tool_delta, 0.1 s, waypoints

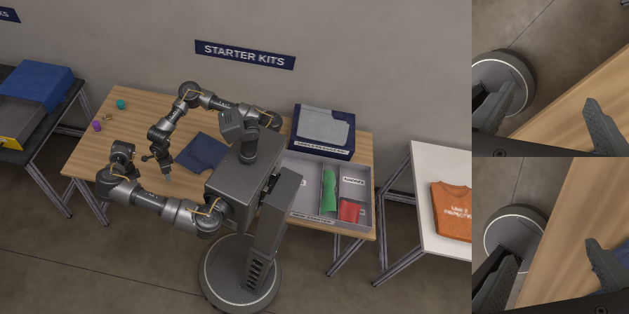R -285 1448 928, 2 100 -4, -38 5 92, 76. L -429 1448 844, 3 100 -4, -38 5 92, 76. Base. Camera 1681, 4 81 58, 100 -5 0

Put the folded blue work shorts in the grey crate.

R501501500500500500500 L500500500500500500500 B507500439
